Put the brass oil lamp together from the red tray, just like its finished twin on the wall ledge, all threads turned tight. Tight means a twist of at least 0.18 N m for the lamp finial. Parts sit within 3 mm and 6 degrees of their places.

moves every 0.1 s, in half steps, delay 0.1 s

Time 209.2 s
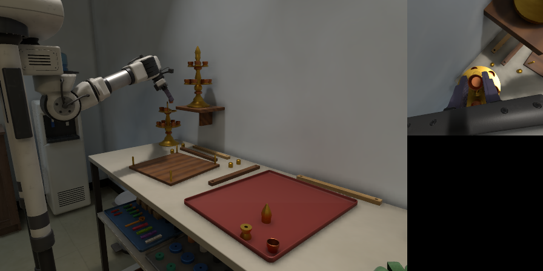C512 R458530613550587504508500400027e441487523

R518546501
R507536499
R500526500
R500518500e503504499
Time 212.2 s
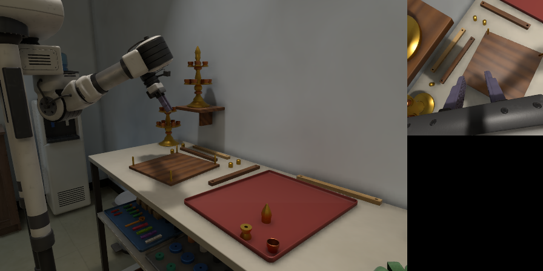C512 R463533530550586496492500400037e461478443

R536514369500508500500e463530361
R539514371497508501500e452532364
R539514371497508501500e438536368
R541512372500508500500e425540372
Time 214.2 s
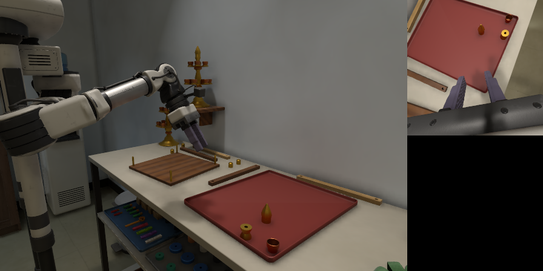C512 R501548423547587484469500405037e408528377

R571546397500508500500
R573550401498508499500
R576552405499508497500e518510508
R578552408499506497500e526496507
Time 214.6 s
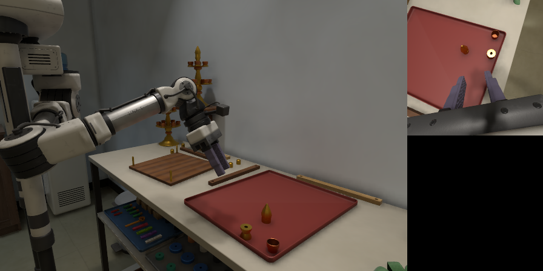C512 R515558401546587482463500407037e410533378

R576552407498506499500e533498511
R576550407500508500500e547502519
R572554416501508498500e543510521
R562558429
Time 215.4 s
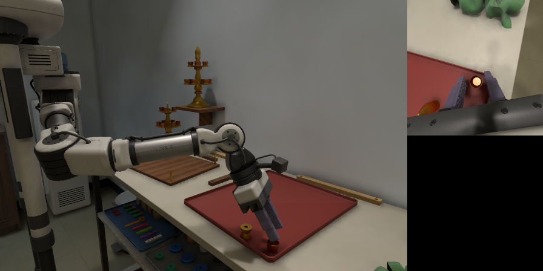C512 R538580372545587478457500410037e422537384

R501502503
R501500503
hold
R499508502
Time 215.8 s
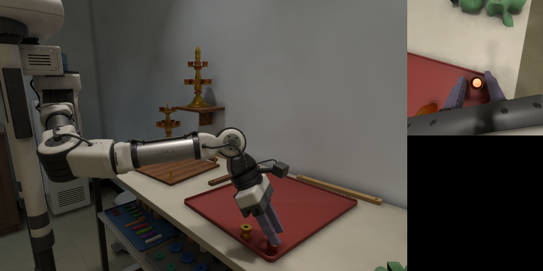C512 R538581372545587478457500410037e422537384

R497518505
R497524505
R499522502
R500514500
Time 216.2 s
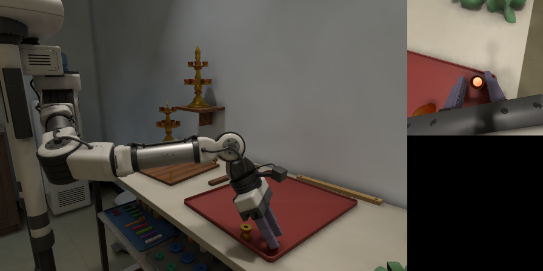C512 R538585373545587478457500410037e422539385

R500506500
hold
R500500500500500500478
hold
hold
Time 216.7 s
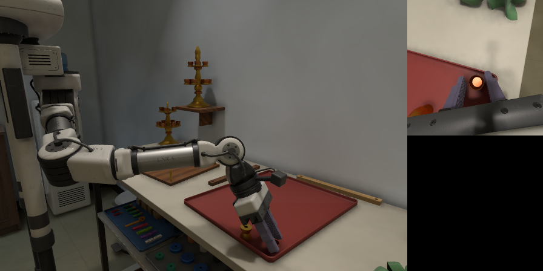C512 R538586373545587478457500410037e422540385

hold
hold
hold
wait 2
R500474500
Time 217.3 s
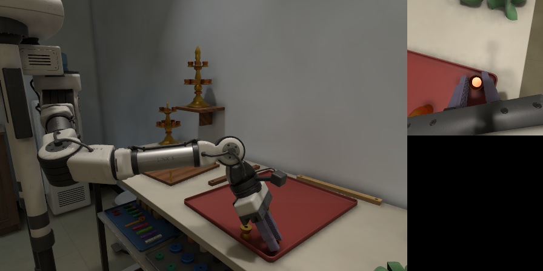C512 R538586373545587478457500410027e422540385

R499444502
R490412515500498500500
R480396532500494500500e487450482
R465400563500488500500e473456478
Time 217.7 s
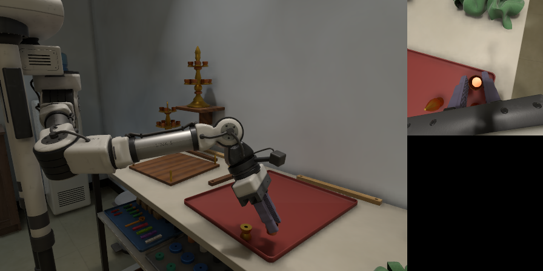C512 R536570376546586479459500409027e420532382

R451418589502482501500e468470480
R442436605502478501500e469480483
R439442610502478501500
R438444612502478501500
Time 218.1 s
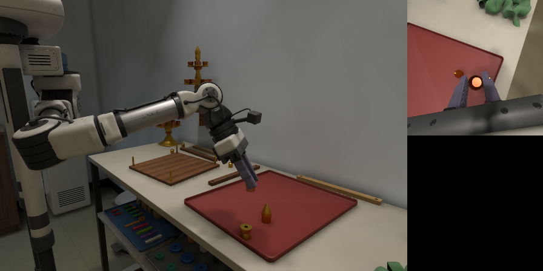C512 R524555397548586486472500404027e414527378

R438444612500478500500
R439446615499478502500e497474496
R441450616501478503500e504472497
R441454618502476501500e512478502
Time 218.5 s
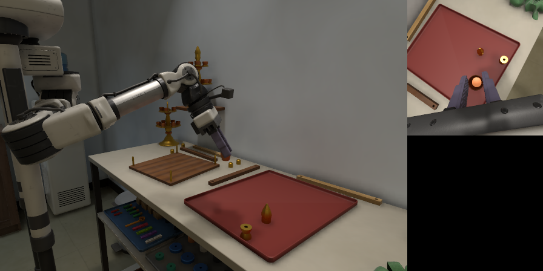C512 R512543420550586493487499401027e412523377

R442458621502476501500e523480508
R445462625502476501500e535474515
R445468628502476501500e544472520
R447472628500476500500e552472522
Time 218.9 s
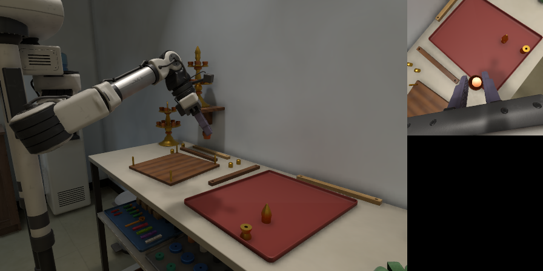C512 R500535446550586502504500400027e418518380

R449476629500476500500e560472531
R451482630502474501500e567474540
R451484633501474503500e576470549
R453484634502476501500e578464557
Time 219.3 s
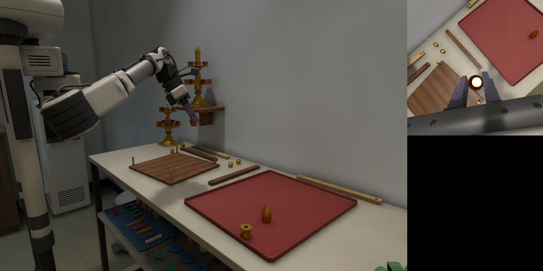C512 R490531473549587510521500402027e432511388

R454486632500476500500e580462567
R452486631500476500500e579462576
R452486631502476501500e576462586
R452486631502476501500
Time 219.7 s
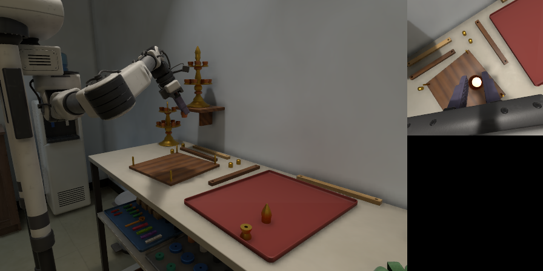C512 R480528500546587518538499407027e449503404

R452486631502474501500
R452486631500474500500
R453486630500476500500e551466615
R455488631501476498500e541468616
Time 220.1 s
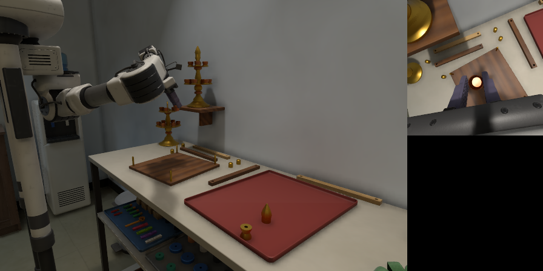C512 R470525528542587526554499416027e462496427

R459490633503476499500e533476619
R462492634502476501500e524480621
R465492634502476501500e516484621
R467494635503476499500e508490621
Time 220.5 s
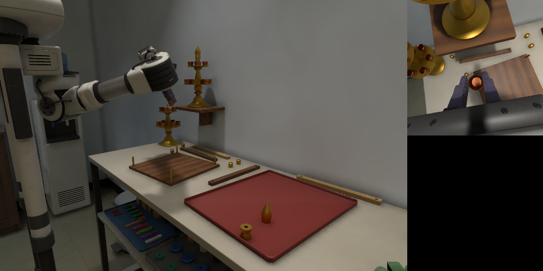C512 R462523556536587533567500426027e467491453

R468496636501476498500e501496622
R471500635501476498500e494502618
R473500636502476501500e485502613
R476500635502476501500
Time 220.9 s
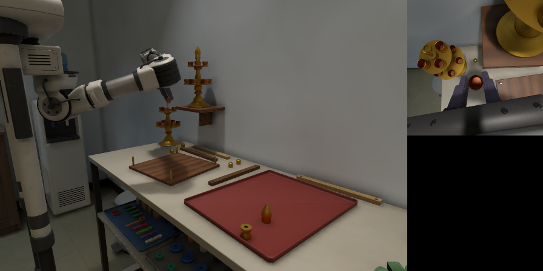C512 R455523585530587539579500439027e466490479

R477500633503476499500
R478502627503476499500
R482502616501480498500e462508593
R487500589501486498500e466504570
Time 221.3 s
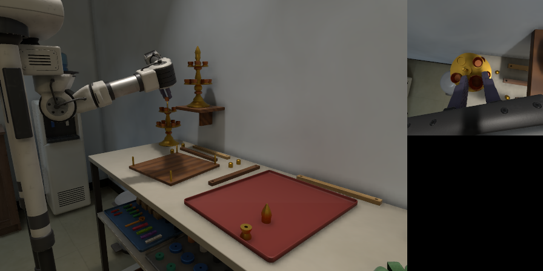C512 R450523611523587543588500453027e458492502

R493500558503490499500e477504546
R499500527
R502500508500498500500
hold
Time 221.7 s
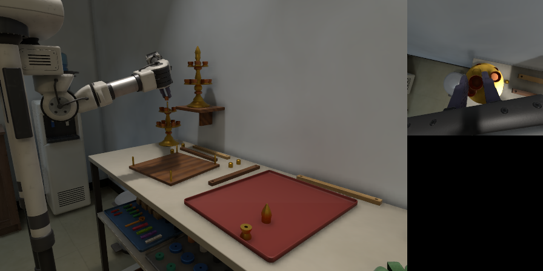C512 R449523619522587545590500457027e455493508

R501500498500500500500
hold
hold
R507516513
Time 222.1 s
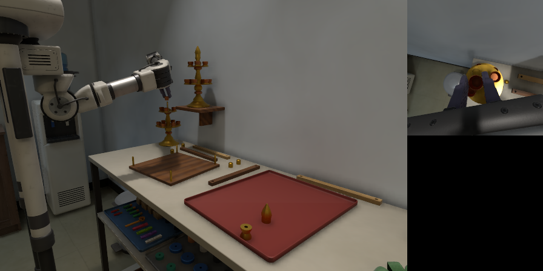C512 R449523619522587545590500457027e455493508

R512534523
R514550528
R512552525
R506544515
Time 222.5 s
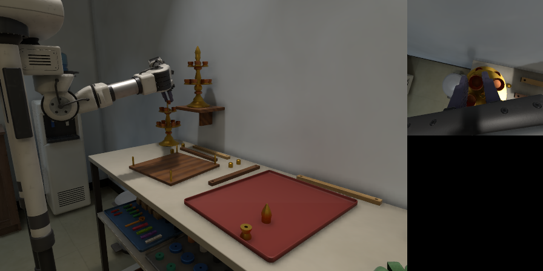C512 R451532624521587545590500457027e454498511

R502536505
R500526500e504506497
R500518500
R500510500
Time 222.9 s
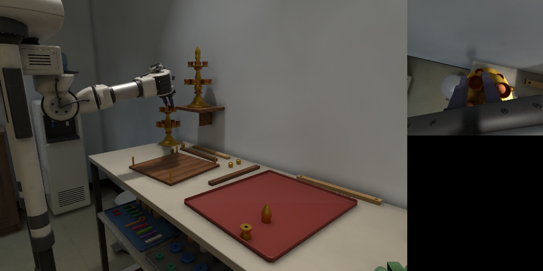C512 R452537625522586545590500457027e455500511

hold
hold
hold
R501490498
R499470497
